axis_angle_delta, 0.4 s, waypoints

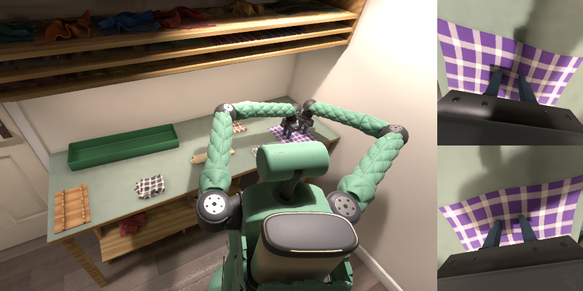R 863 -396 13, 0 0 -100, -91 -40 0, 37. L 810 -275 13, 0 0 -100, 92 40 0, 34. Base. Camera -416 268 1045, 73 -5 -68, -3 -100 4

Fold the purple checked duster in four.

right position: 0.0 0.0 -0.2; rotation: 0.45 0.87 0.21 0.1; gripper: 3.4
left position: 0.0 0.0 -0.1; gripper: 3.7
base: 0.0 0.0 0.0
